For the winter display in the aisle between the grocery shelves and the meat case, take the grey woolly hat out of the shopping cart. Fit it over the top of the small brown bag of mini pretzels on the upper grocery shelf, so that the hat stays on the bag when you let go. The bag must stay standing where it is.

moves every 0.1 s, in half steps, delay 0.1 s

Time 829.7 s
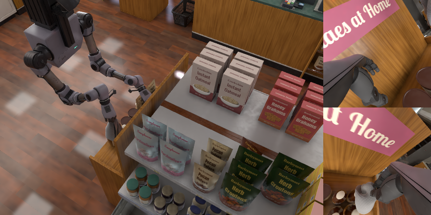C552 R418873515493599512547514413000t518536625i521552626m505550627r489547622l472548609e342864552 L472915569522592468450539577064t515493625i524413626m505413625r486413622l464413610e378866635

L474502464488510536500
L475502465490510536500
L474502468490510536500
R500500500502500499500 L477500469490510536500
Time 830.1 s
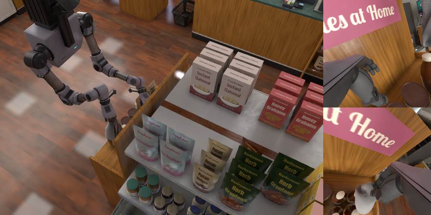C552 R418873515493599512547514413000t518536625i521552626m505550627r489547622l472548609e342864552 L465916561495591459446532578064t515493625i524413626m505413625r486413622l464413610e384864633

L476496467492510535500
L477490464492510535500
L479486464492510535500
L479482465492510535500
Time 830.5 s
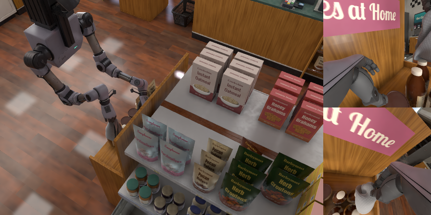C552 R418873515493599512547514413000t518536625i521552626m505550627r489547622l472548609e342864552 L459914554469583454445523580064t515493625i524413626m505413625r486413622l464413610e391861630

L479478464493510536500
L478478462493510536500
L480474461495512536500
L479472464495512536500
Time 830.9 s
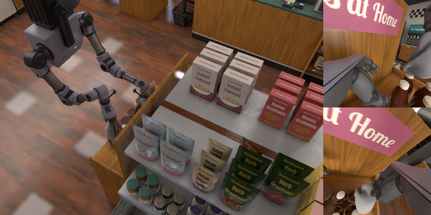C552 R418873515493599512547514413000t518536625i521552626m505550627r489547622l472548609e342864552 L453910546445569453446513583064t515493625i524413626m505413625r486413622l464413610e399857625

L482472466497510532500
L485476474498506525500
L488480479498504519500
L491486486498504514500
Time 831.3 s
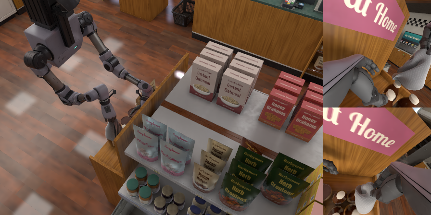C552 R418873515493599512547514413000t518536625i521552626m505550627r489547622l472548609e342864552 L448903538427552457450502587064t515493625i524413626m505413625r486413622l464413610e408849619

L496492491
L500496496501502502500
L498500501
hold
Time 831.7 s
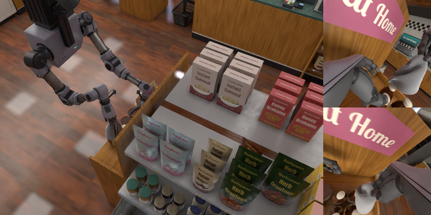C552 R418873515493599512547514413000t518536625i521552626m505550627r489547622l472548609e342864552 L447901537423548458452500588064t515493625i524413626m505413625r486413622l464413610e410848617

hold
hold
hold
R500492496497500499500 L499494494
R498486492495502498500 L498488486500502500500
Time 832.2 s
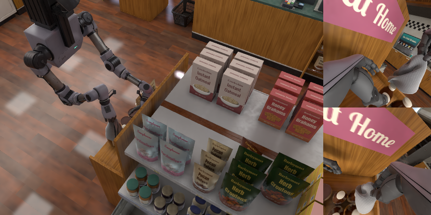C552 R418873515493599512547514413000t518536625i521552626m505550627r489547622l472548609e342864551 L447901537423548458452500588064t515493625i524413626m505413625r486413622l464413610e410848617

R496478486494502496500 L493480477
R494472483492502497500 L494474472498504501500
R491462476489504496500 L490466465499506503500
R490458474487506495500 L490460460499506503500
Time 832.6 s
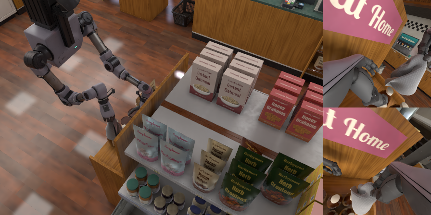C552 R417868511496600507546508411000t518536625i521552626m505550627r489547622l472548609e342863551 L445897532422548460454500589064t515493625i524413626m505413625r486413622l464413610e409846615

R486456475486506493500 L488458459498506501500
R485454476486506493500 L486456460500506500500
R485454476486504493500 L486454460500506500500
R485454476486506493500 L483454459500506500500
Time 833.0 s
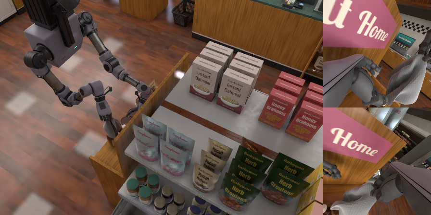C552 R414857505502600495542495409000t518536625i521552626m505550627r489547622l472548609e343863548 L442886522420547463459500591064t515493625i524413626m505413625r486413622l464413610e409842608

R484456479486506493500 L485454463500506500500
R482456480487506495500 L486456465501506502500
R483460482489506494500 L486460469
R484466485489504496500 L487466473500504500500
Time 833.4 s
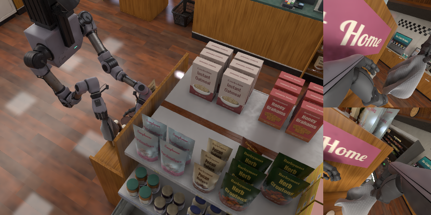C552 R411849501505599487538486409000t518536625i521552626m505550627r489547622l472548609e343863547 L439878516418547467462500593064t515493625i524413626m505413625r486413622l464413610e408839603

R487476491492504497500 L490478483
R493482494 L494482487500502500500
R496490497497502499500 L495490494
hold
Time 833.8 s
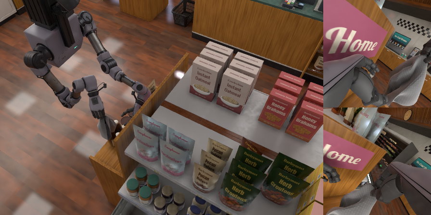C552 R409844499507598482535481408000t518536625i521552626m505550627r489547622l472548609e343863545 L437873512418547468464500593064t515493625i524413626m505413625r486413622l464413610e407837600

hold
hold
hold
hold
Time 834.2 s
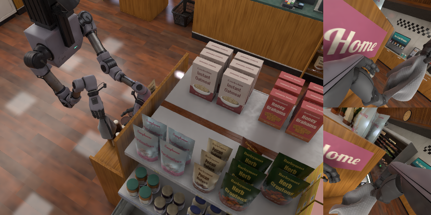C552 R409844499507598481535480408000t518536625i521552626m505550627r489547622l472548609e344863546 L437873512418547468464500593064t515493625i524413626m505413625r486413622l464413610e407837600

hold
hold
hold
hold
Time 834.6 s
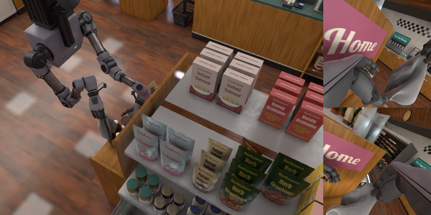C552 R409844499507598481535480408000t518536625i521552626m505550627r489547622l472548609e344863546 L437873512418547468464500593064t515493625i524413626m505413625r486413622l464413610e407837600

hold
hold
hold
hold
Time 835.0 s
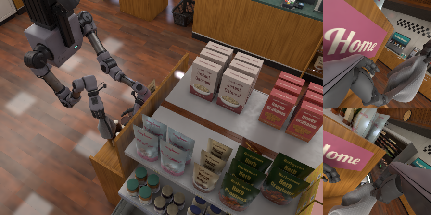C552 R409844499507598481535480408000t518536625i521552626m505550627r489547622l472548609e344863546 L437873512418547468464500593064t515493625i524413626m505413625r486413622l464413610e407837600

hold
hold
hold
hold
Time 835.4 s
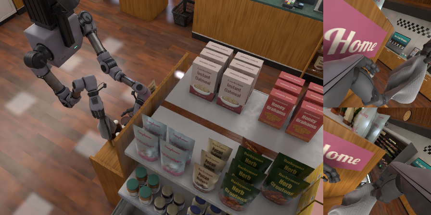C552 R409844499507598481535480408000t518536625i521552626m505550627r489547622l472548609e344863546 L437873512418547468464500593064t515493625i524413626m505413625r486413622l464413610e407837600

hold
hold
hold
hold
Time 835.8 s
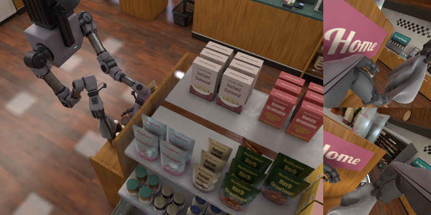C552 R409844499507598481535480408000t518536625i521552626m505550627r489547622l472548609e344863546 L437873512418547468464500593064t515493625i524413626m505413625r486413622l464413610e407837600

hold
hold
hold
hold
